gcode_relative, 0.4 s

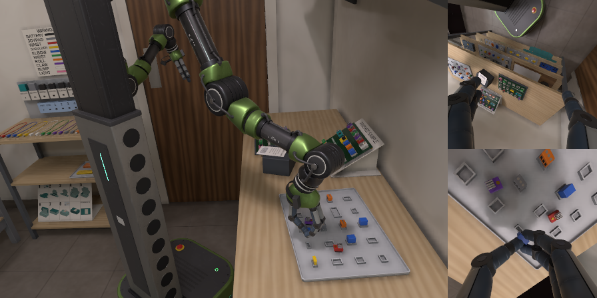R 23 -677 62, 1 -15 -99, 8 -99 15, 0, tips 0 -6 144, 12 8 147, -12 2 144. L 441 189 318, 0 -48 -88, 68 64 -35, 126, tips 0 75 145, 12 -74 147, -12 -74 147. Base. Camera -617 -991 679, 66 61 -44, 64 -76 -10

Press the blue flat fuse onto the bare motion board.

T1 G91 G1 X70.6 Y40.9 Z2.9 A-1.9 B0.6 C23.2 S0.0
